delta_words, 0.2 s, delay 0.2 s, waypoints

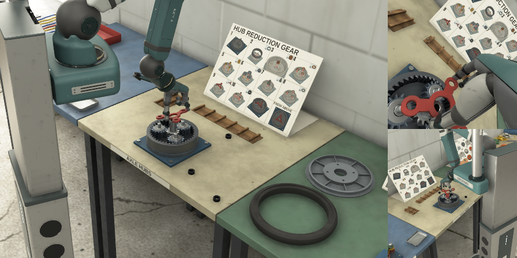R -24 961 1611, 3 100 -4, 72 0 70, 55, tips 16 0 125, 16 95 126, 7 45 63. Base. Camera 1084, 2 54 84, 100 -3 0

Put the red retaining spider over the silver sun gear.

R left 2 down 14 near 2 tipaway 0 close 15t500509501i500490501m500500500 B500500500
